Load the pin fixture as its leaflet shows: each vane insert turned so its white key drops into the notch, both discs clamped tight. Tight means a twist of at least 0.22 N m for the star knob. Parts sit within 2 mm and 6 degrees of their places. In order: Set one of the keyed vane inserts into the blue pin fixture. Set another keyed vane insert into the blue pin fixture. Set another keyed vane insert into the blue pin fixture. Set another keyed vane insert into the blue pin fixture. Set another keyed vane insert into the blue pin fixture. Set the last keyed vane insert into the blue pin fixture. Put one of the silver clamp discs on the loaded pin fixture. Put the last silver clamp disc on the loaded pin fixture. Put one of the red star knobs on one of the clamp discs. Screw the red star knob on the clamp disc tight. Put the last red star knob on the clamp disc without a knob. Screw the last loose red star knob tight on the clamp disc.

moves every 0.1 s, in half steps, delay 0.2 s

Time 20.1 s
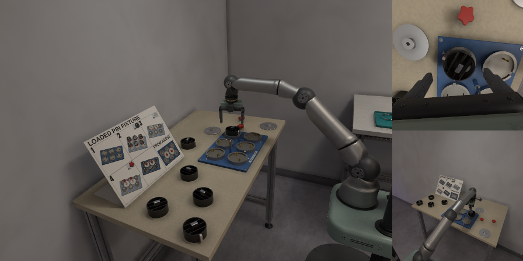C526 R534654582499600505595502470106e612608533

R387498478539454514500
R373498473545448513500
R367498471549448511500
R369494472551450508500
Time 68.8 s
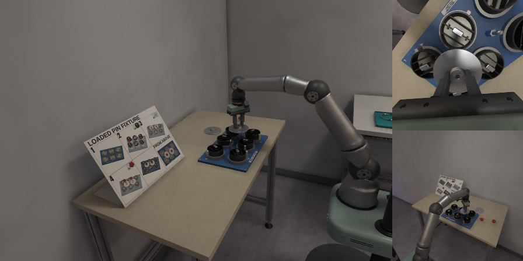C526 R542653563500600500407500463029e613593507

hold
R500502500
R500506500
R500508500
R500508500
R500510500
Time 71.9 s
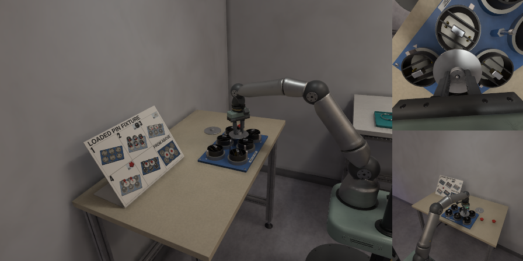C526 R541662563500600500407500463038e612594507

hold
R500494500
R502484501
R496470509502498501500
R487458520504494505516
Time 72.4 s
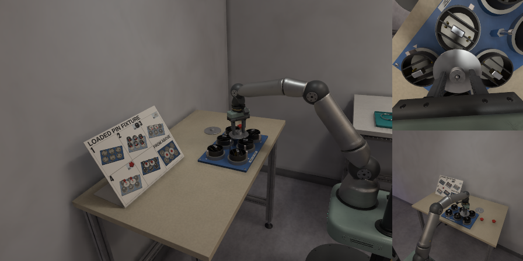C526 R541662563500600500407500463046e612593507

R467468545508486509500
R446486572515478514500
R432498594520472517500
R425498607523470520500
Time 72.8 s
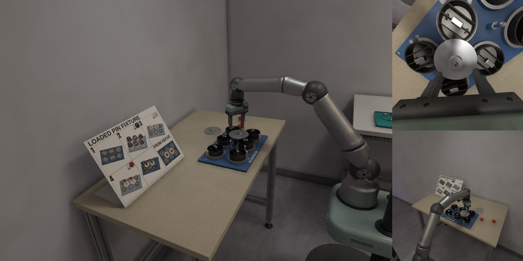C526 R538654568496600503410498457062e611595510

R422500611526468519500
R421502609527468518500
R436508592525474516500
R453524573522478514500
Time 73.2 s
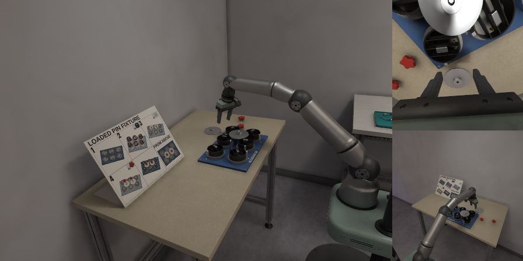C526 R522654590481597517422495437062e601609523

R467536550517484510500
R475548534509492504500
R481544518
R487528510
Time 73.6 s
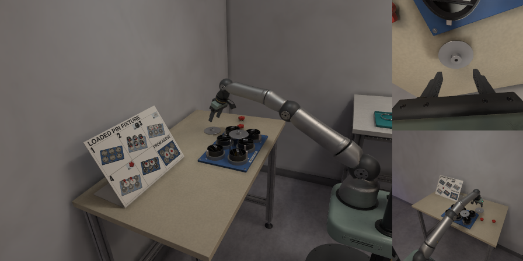C526 R511658607468591527434499425062e596623532

R495512504502500501500
hold
hold
hold
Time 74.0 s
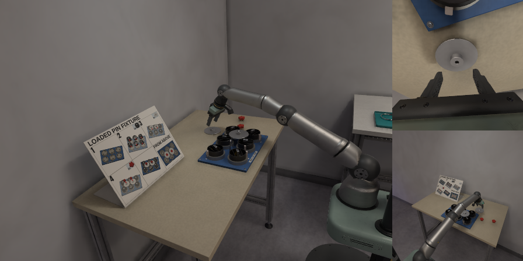C526 R508665609467590528435500424062e594628534

R500500500500500500488
R500502500
R500506500
R500516500
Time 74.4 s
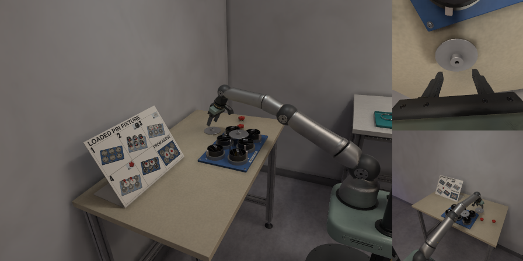C526 R508665609467590528435500424050e594628534

R500524500
R500530500
R500532500
R500526500
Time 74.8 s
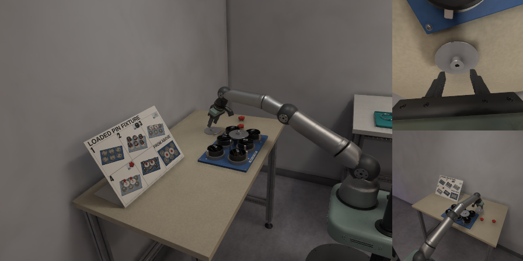C526 R508668609467590528435500424050e595626534

R500520500
R500512500
R500506500500500500460
R500500500500500500460
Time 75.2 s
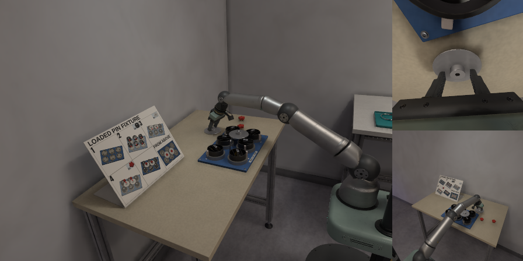C526 R508674610467590528435500424050e595625533

R500500500500500500460
R500500500500500500490
R500498500500500500490
R500492500500500500490
R501480498
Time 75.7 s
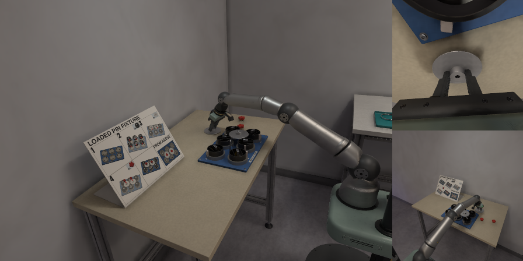C526 R508675609467590528435500424032e595625533

R504454485
R510426467
R518408436
R524408411
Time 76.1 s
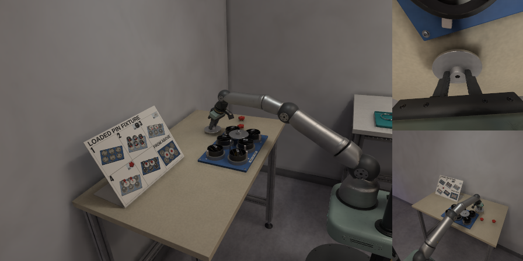C526 R508670608467590528435500424032e596624532

R528426389
R531454381
R532478377
R532492377498498499500
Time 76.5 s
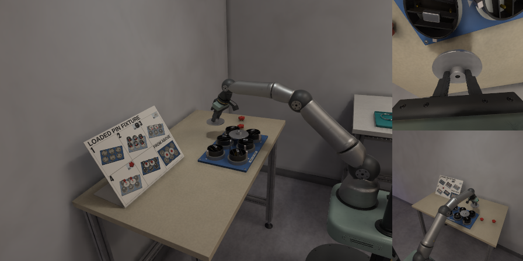C526 R513652590467590529435500424032e604604517

R532498377
R532500380
R529500387
R526500402
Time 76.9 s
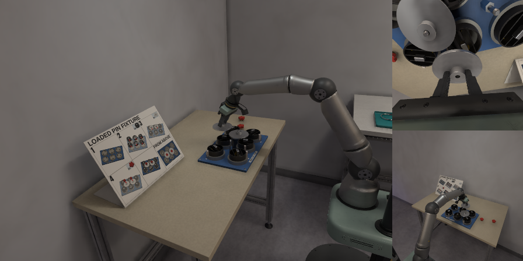C526 R520649562466590528436500423032e618588499

R518506429
R511510456
R506514479
R502510494
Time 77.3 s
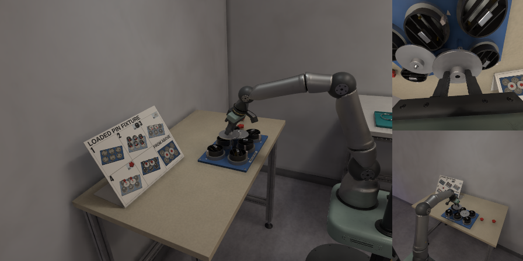C526 R526649541467590528436500423032e628582490

R500508500
R500504500
R500502500
hold
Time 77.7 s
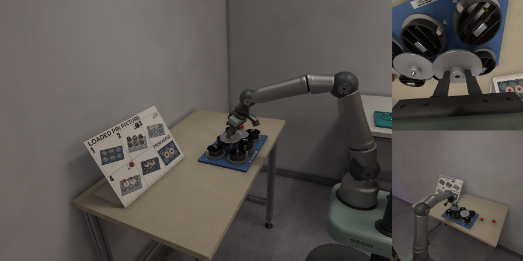C526 R527652538467590528436500423032e629582489

hold
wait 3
R500500500
R499504502
R500508500
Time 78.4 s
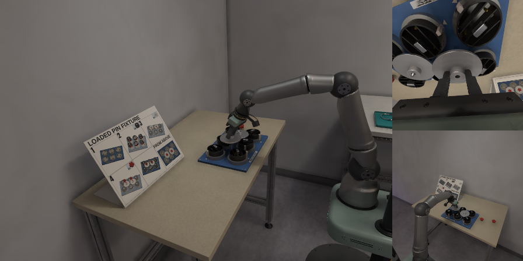C526 R527652538467590528436500423032e629582489

R500510500
R500510500
R500510500
R500510500
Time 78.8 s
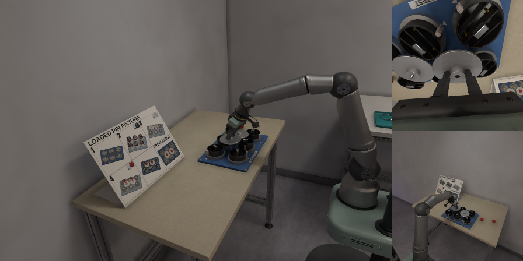C526 R527654538467590528436500423032e628582489

R500510500
R500510500
R503510500
R500510500
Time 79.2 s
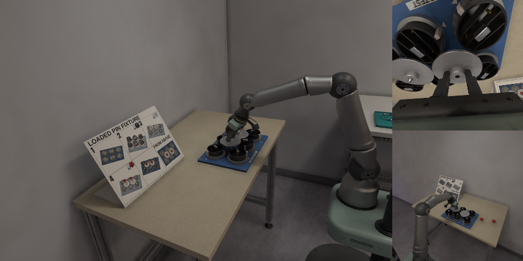C526 R527657538467590528436500423032e628582489

R500510500
R500512500
R500510500
R500510500
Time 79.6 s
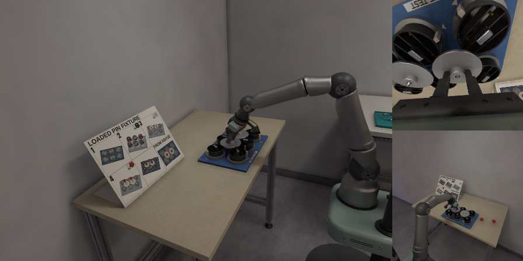C526 R527659538467590528436500423032e627582489

R500508500
hold
hold
R500500500
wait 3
R498500499500500500515
hold
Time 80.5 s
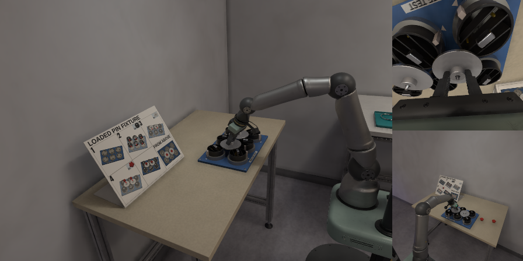C526 R527661538467590528436500423032e627583489

hold
hold
R500498500
R502490501
R502476501
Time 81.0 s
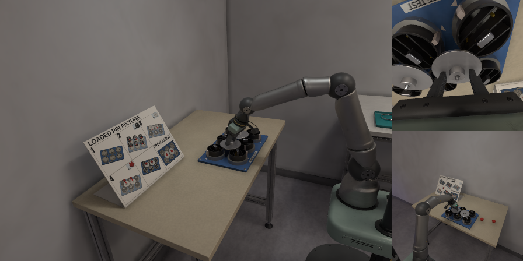C526 R527661538467590528436500423047e627583489

R502454501
R504446511500498497522
R512462531499494494500
R519484554497490490500
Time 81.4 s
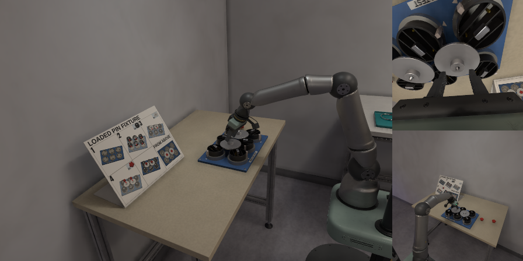C526 R527654538467590528436500423048e628582489

R528496583495486484500
R535502606493482480500
R542504618491478478500
R544502622490478480500
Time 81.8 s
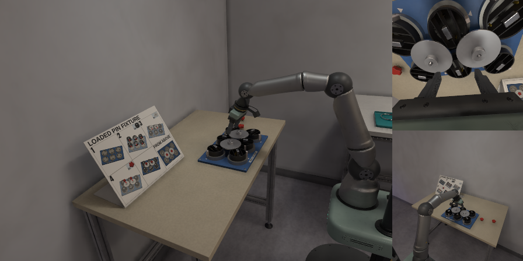C526 R532650553474594522444504418069e626583494

R542502624490478480500
R544502622490476480500
R543506619489476482500
R541514615489478482500
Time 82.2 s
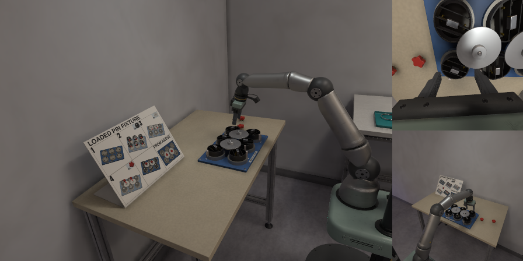C526 R541650580486598511460505409069e618591511

R535534601491482486500
R527550578493486490500
R517556545496492492500
R506554519498496496500
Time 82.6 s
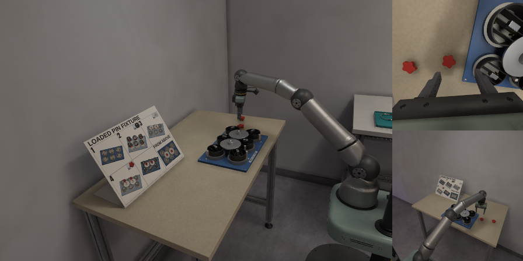C526 R550655604497600501475501403069e610610533

R501536506
R500520503
hold
hold
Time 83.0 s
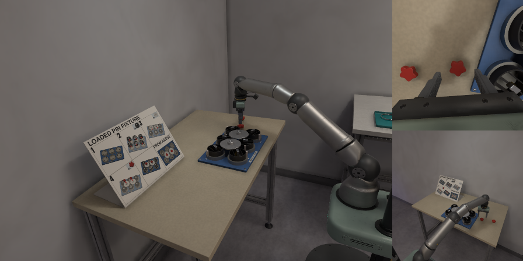C526 R552665609500600499478499402069e608617539

R500502500500500500490
R500506500
R500516500
R500526500500502500500
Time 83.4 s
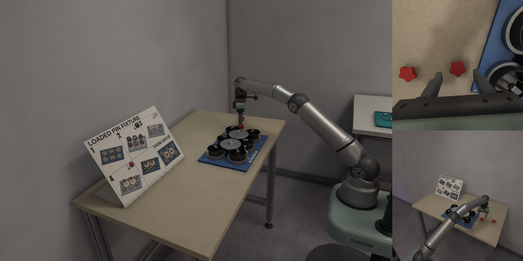C526 R552666609500600500478500402059e608617539

R500532500
R500532500
R498528499
R498522499
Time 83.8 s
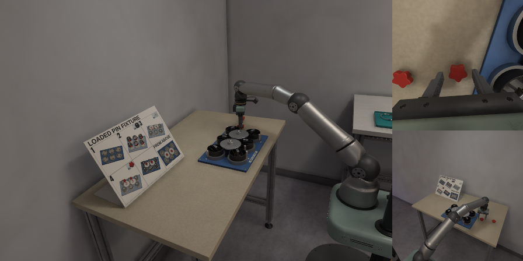C526 R552672609500600500477500403059e608616539

R500512500
R502506501500500500460
R500502500500500500460
R500500500500500500460
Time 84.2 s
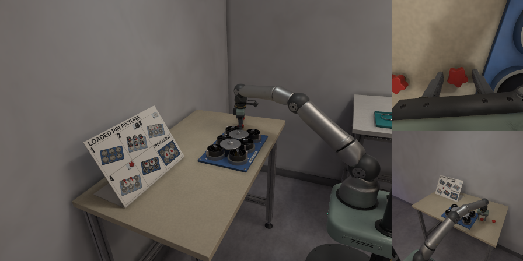C526 R552676609500600499477499403059e608616538

R500500500502500501490
R500498500502500501490
R500492500500500500490
R500480500
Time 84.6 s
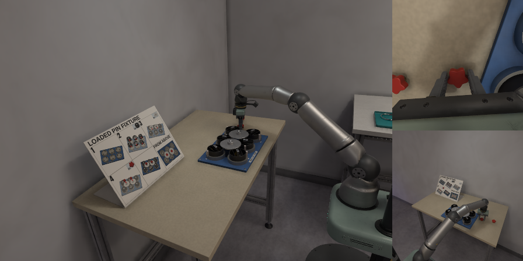C526 R552676609499600500477500403040e609616538

R500452497500498500500
R497424490500496500500
R494410468501486498500
R487410443500472497500
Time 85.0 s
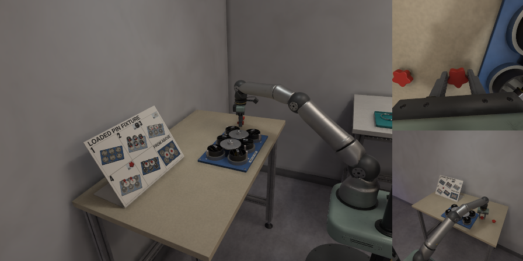C526 R551668608499600500478500402040e609615538

R480430413498458499500
R476460392500446500500
R474480378500440500500
R472494380498442499500
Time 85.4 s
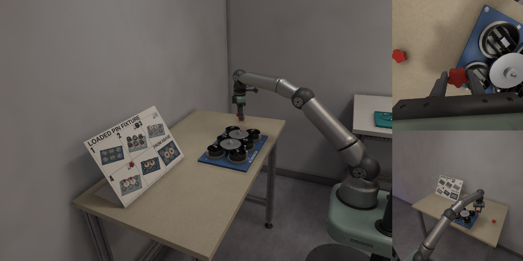C526 R548652593500600500504500400040e610608531

R476508395498450499500
R482514414500458500500
R489514447499474502500
R495508474499488502500
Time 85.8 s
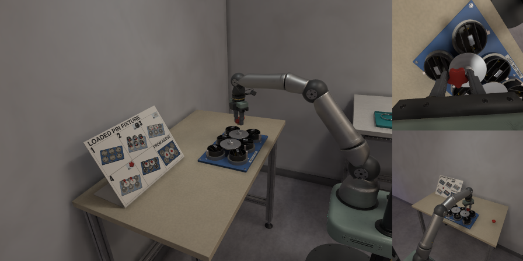C526 R543651568500600500544500410040e615595516

R498506493
R500504497500498500500
hold
R500500500
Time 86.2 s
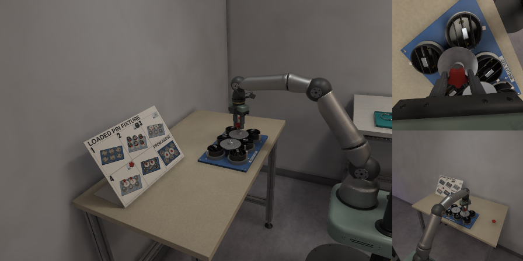C526 R542653563500600500553500415040e617592512

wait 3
R500502500
R500504500
R500508500
R500510500
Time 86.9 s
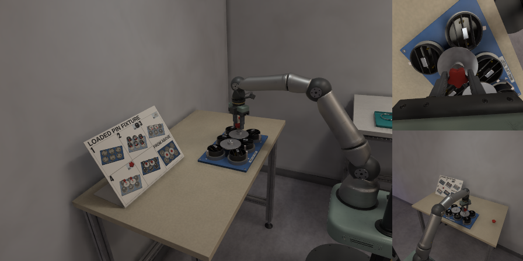C526 R542654563500600500553500415040e617593512

R500510500
R500508500
R500506500
hold
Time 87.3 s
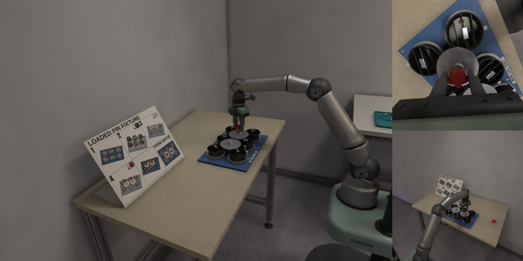C526 R542656563500600500553500415040e617593512

hold
R500502500500548500500
R500500500500596500500
R500500500500610500500
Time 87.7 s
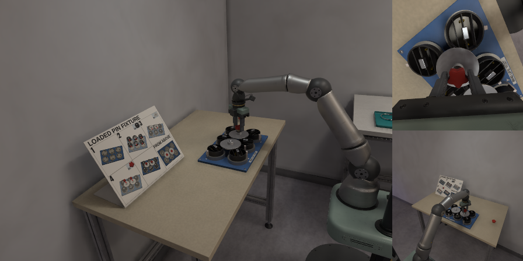C526 R542656563500600500553500415040e617593513

R500500500500610500500
R500500500500610500500
R500500500500610500500
R501500498500610500500
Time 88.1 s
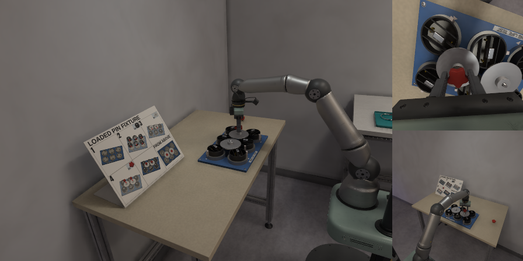C526 R542656563500600500477500403040e615593510

R501500498500612500500
R501500498500610500500
R501500498500610500500
R501500498500610500500
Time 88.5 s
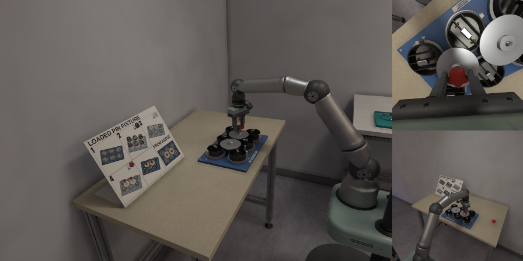C526 R542656563500600500411500454040e613593506

R501500498500612500500
R501500498500612500500
R501500498500610500500e483506480
R501500498500610500500
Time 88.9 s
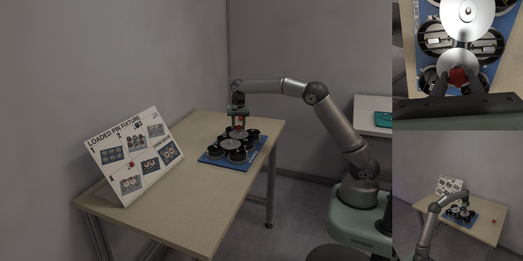C526 R542656563500600500407500537040e610594503

R501500498500610500500
R501500498500610500500
R501500498500604500500
R501500498500564500500
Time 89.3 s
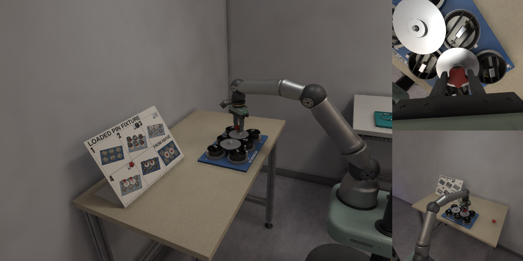C526 R542656563500600500467500594040e606595500

R501500498500520500500
hold
hold
R501500498500500500515
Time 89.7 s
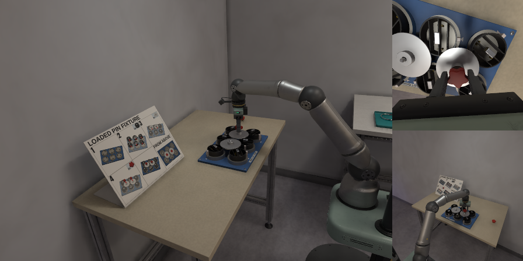C526 R542656563500600500516500599040e605596498

hold
hold
hold
R499502502500474500500
